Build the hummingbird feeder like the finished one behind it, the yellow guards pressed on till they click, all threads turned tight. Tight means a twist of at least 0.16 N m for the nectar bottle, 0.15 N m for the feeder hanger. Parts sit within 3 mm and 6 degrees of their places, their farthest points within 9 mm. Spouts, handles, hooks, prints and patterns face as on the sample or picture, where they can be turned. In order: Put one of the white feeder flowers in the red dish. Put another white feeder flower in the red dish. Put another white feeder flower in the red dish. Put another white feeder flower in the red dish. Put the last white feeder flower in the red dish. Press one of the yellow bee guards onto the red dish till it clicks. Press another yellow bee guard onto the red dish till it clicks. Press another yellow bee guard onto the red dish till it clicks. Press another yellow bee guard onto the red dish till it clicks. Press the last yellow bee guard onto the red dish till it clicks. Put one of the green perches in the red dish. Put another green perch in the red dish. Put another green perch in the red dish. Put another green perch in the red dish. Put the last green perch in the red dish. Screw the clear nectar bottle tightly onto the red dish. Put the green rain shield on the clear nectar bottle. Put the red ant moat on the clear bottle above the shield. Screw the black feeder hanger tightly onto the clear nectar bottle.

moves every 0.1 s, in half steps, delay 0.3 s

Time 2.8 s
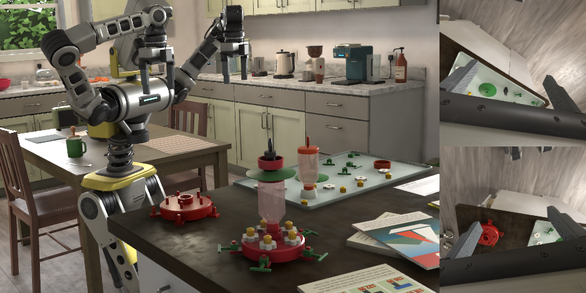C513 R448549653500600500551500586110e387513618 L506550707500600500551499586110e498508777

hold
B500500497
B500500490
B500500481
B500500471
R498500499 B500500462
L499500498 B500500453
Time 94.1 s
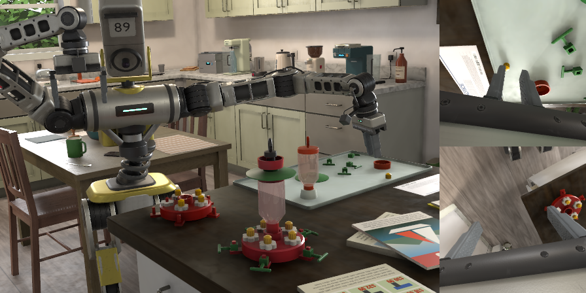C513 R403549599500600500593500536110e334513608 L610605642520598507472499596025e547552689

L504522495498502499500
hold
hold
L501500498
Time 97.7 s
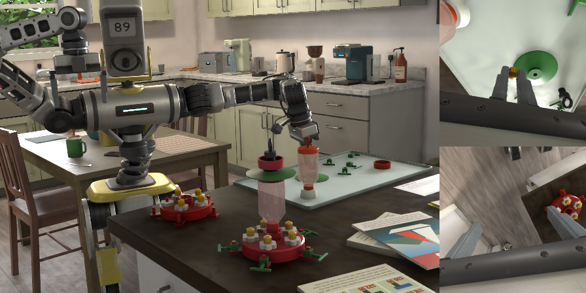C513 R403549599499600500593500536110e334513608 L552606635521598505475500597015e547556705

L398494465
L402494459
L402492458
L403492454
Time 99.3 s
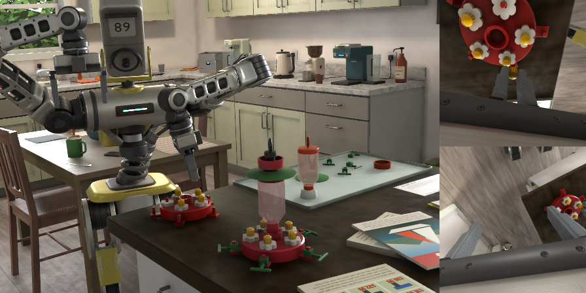C513 R403549599499600500593500536110e334513608 L469601591520598505475500597015e513535634

L468524474
L489520488
hold
L500502500
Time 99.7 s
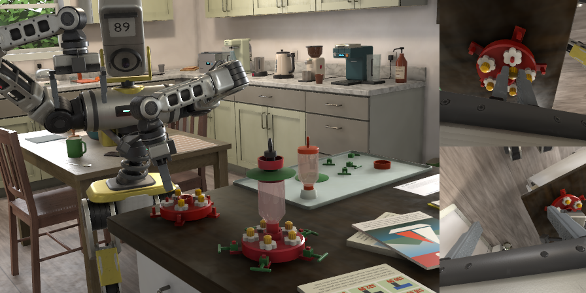C513 R403549599500600500593500536110e334513608 L456605582520598505476500597015e500539625

L500500500
hold
L500506500
L500514500
L502522501
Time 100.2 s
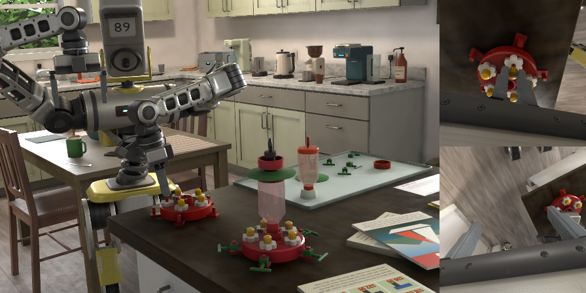C513 R403549599500600500593500536110e334513608 L456606581520598505476500597015e499540625

L502524501
L500528500
L500522500
L500524500
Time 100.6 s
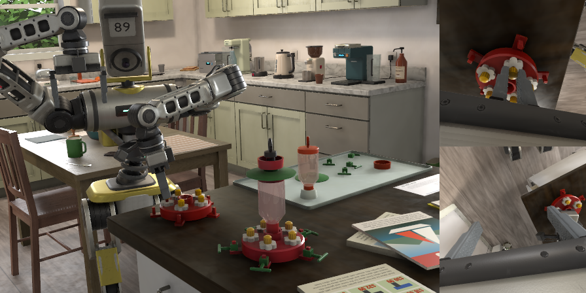C513 R403549599500600500593500536110e334513608 L456610582520598505476500597015e499542625

hold
L500524500
hold
hold
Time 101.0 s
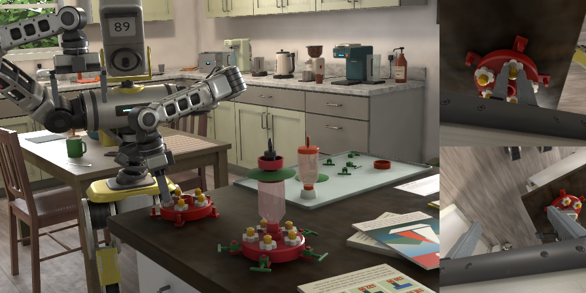C513 R403549599500600500593500536110e334513608 L456610582520598504475501597015e499542624

L500514500
L500504500501500502510
L500500500
hold
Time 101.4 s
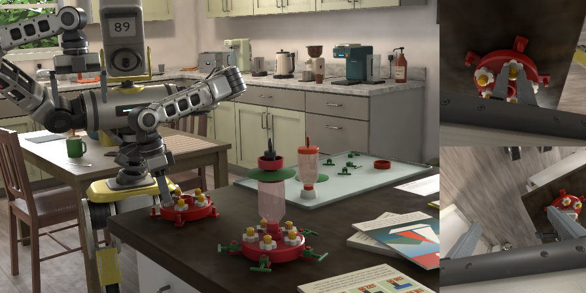C513 R403549599500600500593500536110e334513608 L456610582520598504475501597015e499542624

hold
R500500500500500500460
R509508497504504495460 L500488500
R523518492509512490460 L500470500
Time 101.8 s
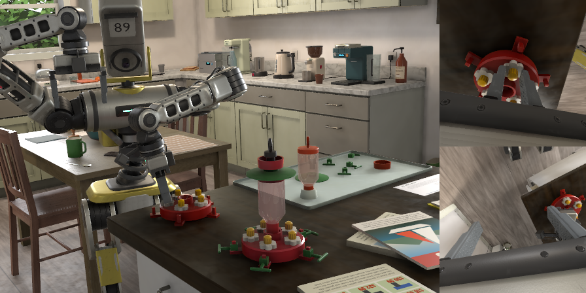C513 R403549599500600500593500536110e334513608 L456610582519598505475500597025e500542624

R543530488518524482460 L509446499498492499500
R561542485524534476500 L521424498498480501500
R570554482532542472500 L545422497497472503500
R573562480536548471500e503530470 L571432494497468503500
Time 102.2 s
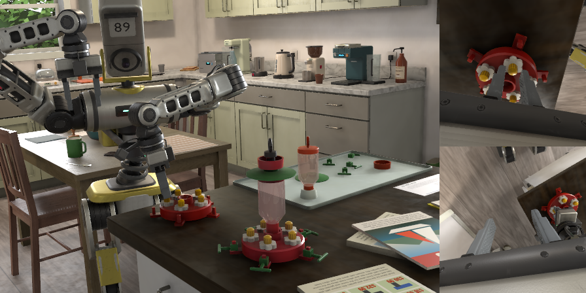C513 R408552597507599507596491527032e335515605 L457604582519598505473501596025e500539626

R573564479538552472500e500532473 L592452494498468501500
R569564479537554474500e500536473 L602470495496468501500
R561568479538556478500e497540474 L606486495496468501500
R553570476539556481500e495542475 L606494495497468503500
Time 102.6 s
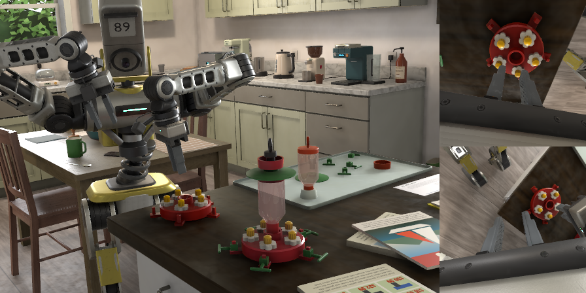C513 R424565593533591525594469487032e336521599 L471589581516599506452502588025e509533632

R547574475541558481500e494542477 L606500497497468503500
R541576475541558483500 L607504499496468501500
R533582473540558487500 L606508509496468501500
R525586472541558489500 L602508523498468501500
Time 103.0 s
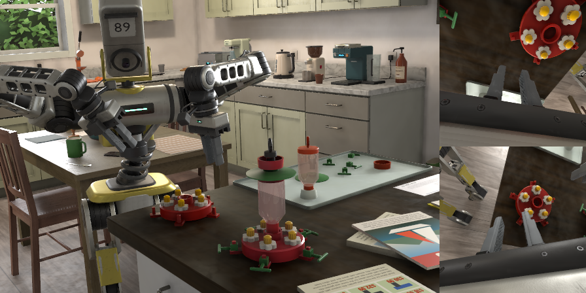C513 R436581588558576531574468441032e336530593 L494587580512599507432503573025e520534641

R516586474538554491500 L594508541498468501500e547504558
R510582476533550493500 L584508559496468501500
R503566482526540496500 L566508579496470501500
R500548487518528497500 L547508594497470503500
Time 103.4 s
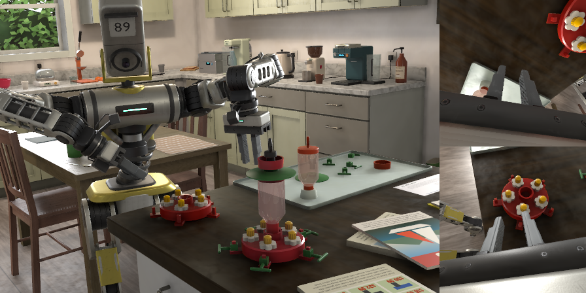C513 R442599582575562523539486409032e335540588 L517589585509599507416504554025e531536651

R499528491509516499500 L525506602497468503500
R499510498 L510506605498468501500
L498508608498468501500
L492510608497468503500
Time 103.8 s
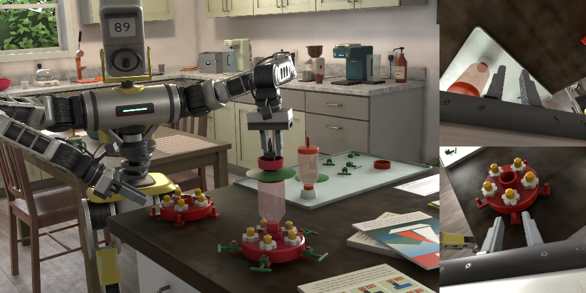C513 R442611579581557514517500401032e335547587 L528590604506600505405504532025e542539672

L491514606497468503500
L491520606499468502500
L490532601499468502500
L490546595497468503500
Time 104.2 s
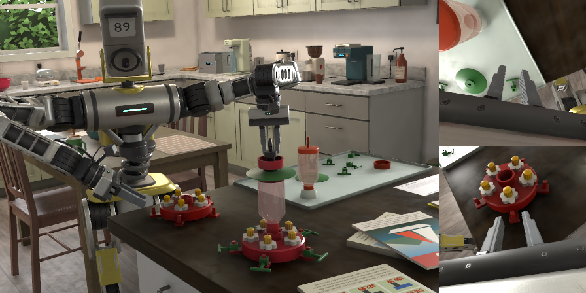C513 R442611579581557513516500401032e335547587 L527593628503600503400503508025e547547695

L493562579497470503500
L495574557499472502500
L496566532499478502500e480540546
L498550514499484502500e489524524
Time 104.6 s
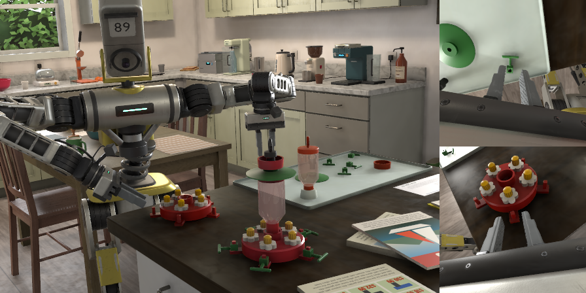C513 R442611579581558514517500401032e335547587 L525603648501600501401501484025e544562716

L499528504
L499510502500498500500
hold
hold
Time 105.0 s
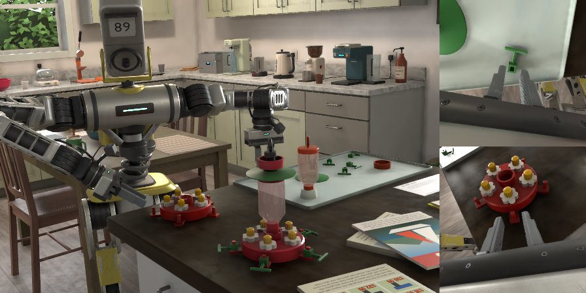C513 R442611579581558513517500401032e335547587 L525614653500600500404500472025e541568723

R510508503 L500510500
R518514503501498498500 L499522502
R522518503 L501526502
R522516503 L500524500
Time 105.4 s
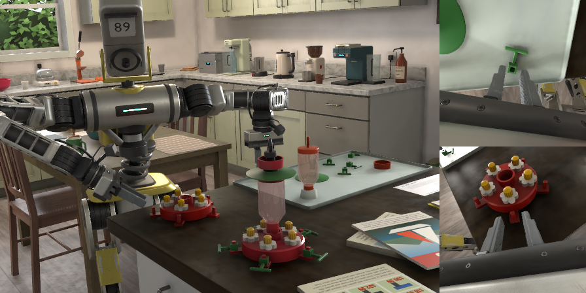C513 R443611579581558514517500401032e336547586 L525615653500600500404500471025e541568723

R522514505 L500514500
R520514504
L500500500
hold
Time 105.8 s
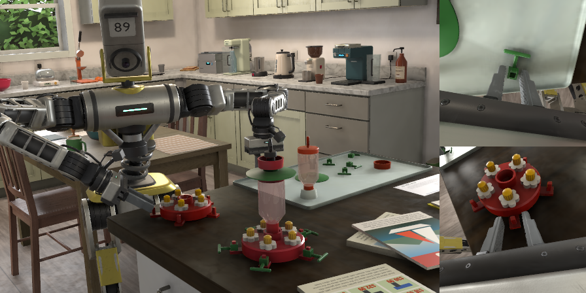C513 R448615580581557515518500402032e340549583 L525620653500600500404500472025e541568724

R500500500
R500500500500500500469 L500500500500500500482
hold
R500500500
hold
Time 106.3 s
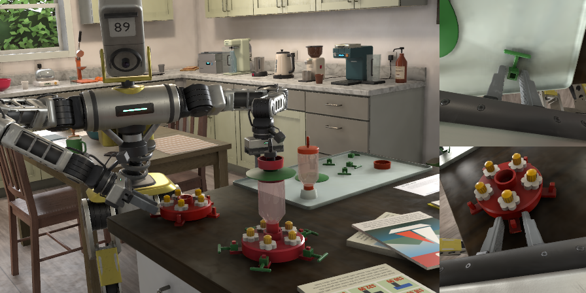C513 R449616581581557514518500402032e342550583 L525620653500600500404500472025e541568724

hold
hold
L501484498
L498464493500502500500
L491446474500506500500
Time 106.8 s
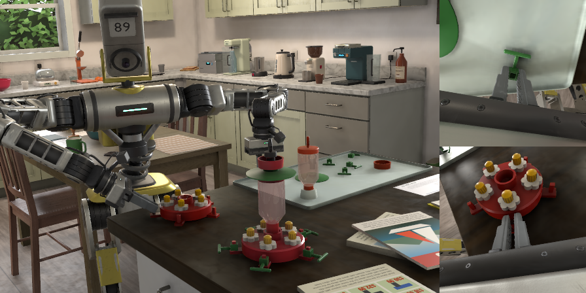C513 R449616581581557514518500402007e342550583 L525620653500600500404500472015e541568724

L481438452500508500500
L472446429500510500500
L467462410500510500500
L465476403500510500500e510424386
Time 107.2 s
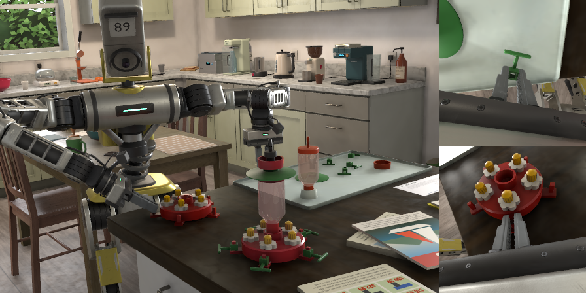C513 R449616581581557514517500402007e342550583 L523609648500600500403500475015e544563716

L461486400500512500500e497428386
L459490400499512502500
L457494401499510502500
L452496404498510499500
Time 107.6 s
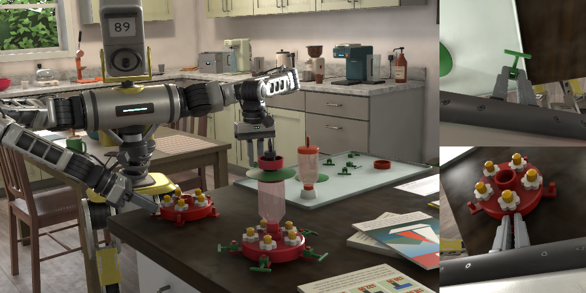C513 R449616581581557514518500402007e342550583 L515603627501600501401501483015e546546691

L447496406498512499500
L444494410498512501500
L440494410498510499500
L434494415498510499500e442486409
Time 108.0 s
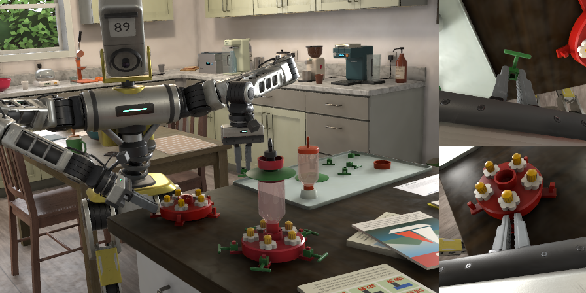C513 R449616581581557514518500402007e342550583 L504602606500600501400500492015e540539667

L431494418500512500500e438490416
L428494422500512500500e434500421
L423498424498512501500e429504426
L424506427498510501500
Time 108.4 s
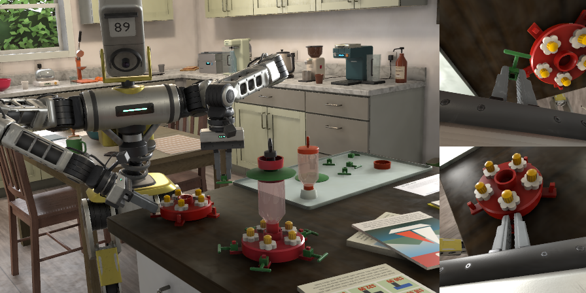C513 R449616581581557514517500402007e342550583 L489600587500600501400500500015e528536647

L426514427498510499500
L434534436498510499500
L449550449498510499500
L471550470500508500500
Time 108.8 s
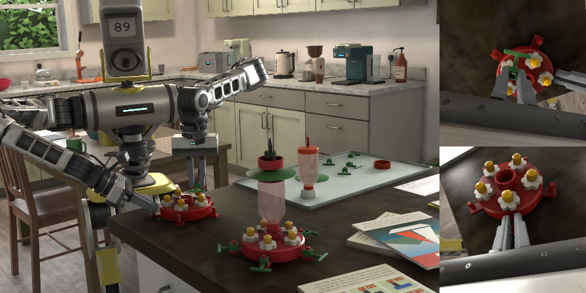C513 R449616581581557514517500402007e342550583 L472601570500600501400500508015e511539631

L489540488
L499522498498502499500
hold
hold
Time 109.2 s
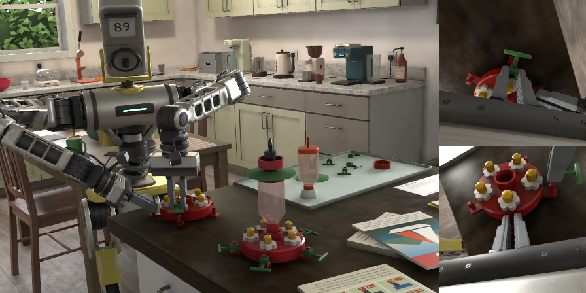C513 R449616581581557515518500402007e342550583 L464611563500600501401500514015e501546624

hold
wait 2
L500508500
L502516501
L502520501
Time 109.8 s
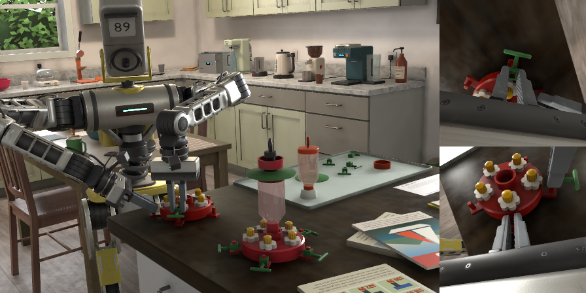C513 R449616581581557514518500402007e342550583 L465612563500600500401500514015e502546624

L500518500
L502522501
L502526501
L502528501
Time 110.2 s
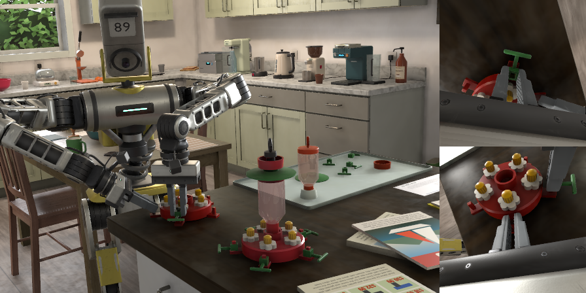C513 R449616581581557514517500402007e342550583 L464615563500600500401500514015e502548624

L502528501
L502522501
hold
hold
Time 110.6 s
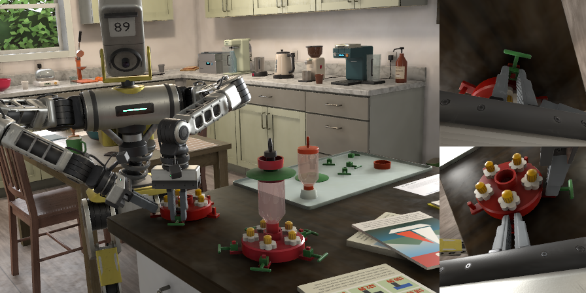C513 R449616581581557514517500402007e342550583 L464618563500600499401500514015e502549624

L502508501
L502502501502500501510
hold
hold
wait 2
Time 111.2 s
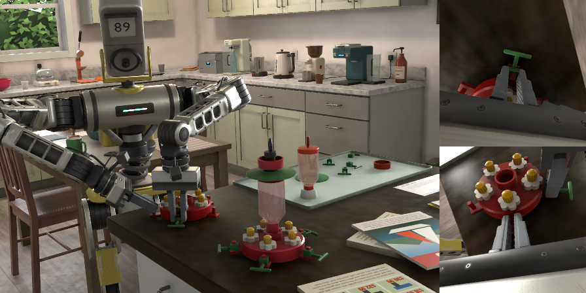C513 R449616581581557514518500402007e342550583 L465618563499600500401499514025e502550624

hold
L500484500
L502466501
L510446509
L520436523
L538442545500502500500
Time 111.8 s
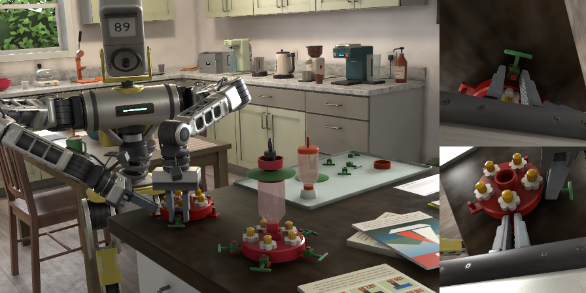C513 R449616581581557515518500402007e342550583 L465616563500600500401500514025e502548624

L557456566
L567470575500502500500e576466565
L568482577
L568492577500502500500
